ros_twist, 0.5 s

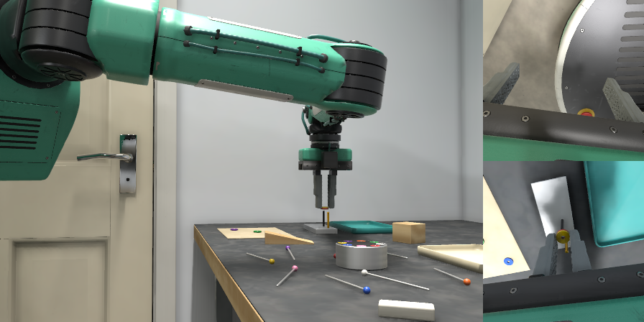R 694 -259 915, 0 1 -100, 73 -68 0, 17. L 84 263 405, 9 0 -100, -21 -98 -2, 110. Camera -268 -837 979, 76 65 3, 65 -76 0

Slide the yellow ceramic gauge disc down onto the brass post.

right_twist: {linear: {x: -0.038, y: -0.042, z: -0.007}, angular: {x: 0.00, y: 0.00, z: 0.00}}
right_gripper: {position: 0.011}
left_twist: {linear: {x: 0.000, y: 0.000, z: 0.000}, angular: {x: 0.00, y: 0.00, z: 0.00}}
left_gripper: {position: 0.110}
